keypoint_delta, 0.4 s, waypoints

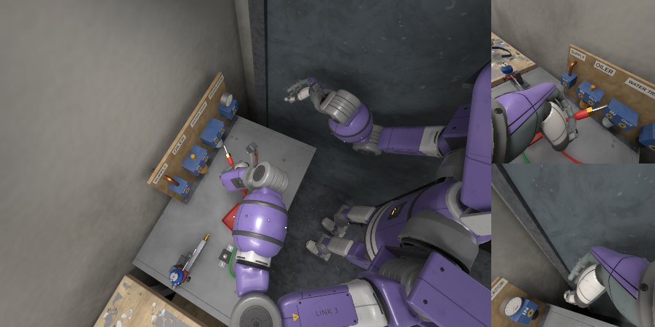R 83 688 486, -75 63 20, 39 17 91, 21, tips 15 29 124, 21 65 125, 4 65 125, -12 66 122. L -104 729 258, -6 76 65, 88 -27 39, 0, tips 17 -40 106, 19 -56 108, 6 -45 62, -10 -44 55. Base. Camera 971, -9 94 34, 100 9 0

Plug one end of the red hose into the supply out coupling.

R500499500500500500500500500t500500500i500500500m500501500r500499500 L505516485467494504467500490t506470472i509533469m500500500r500500500 B500500500
